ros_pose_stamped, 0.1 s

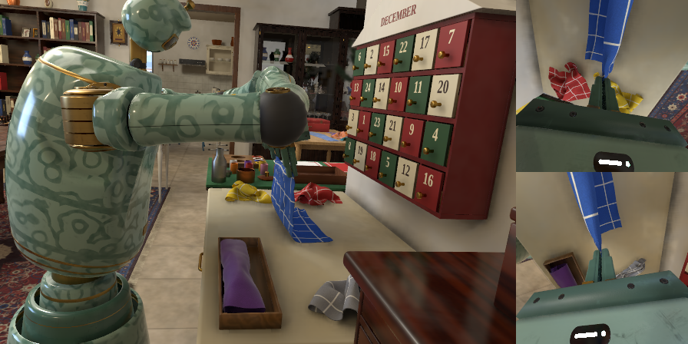R 532 -39 930, 26 0 -97, 97 0 26, 3. L 528 196 932, 26 -1 -97, -97 1 -26, 3. Base. Camera 342 -908 1118, 12 97 -21, 99 -11 6
right_pose: {position: {x: 0.5320, y: -0.0388, z: 0.9300}, orientation: {x: 0.699, y: 0.703, z: 0.092, w: 0.093}}
right_gripper: {position: 0.0028}
left_pose: {position: {x: 0.5285, y: 0.1956, z: 0.9317}, orientation: {x: -0.698, y: 0.704, z: -0.094, w: 0.089}}
left_gripper: {position: 0.0029}
base: {forward: 0.0000, left: 0.0000, turn_left: 0.000}

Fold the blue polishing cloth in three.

right_pose: {position: {x: 0.5091, y: -0.0382, z: 0.9118}, orientation: {x: 0.698, y: 0.707, z: 0.082, w: 0.083}}
right_gripper: {position: 0.0051}
left_pose: {position: {x: 0.5064, y: 0.1962, z: 0.9134}, orientation: {x: -0.699, y: 0.705, z: -0.084, w: 0.079}}
left_gripper: {position: 0.0054}
base: {forward: 0.0000, left: -0.0001, turn_left: 0.000}
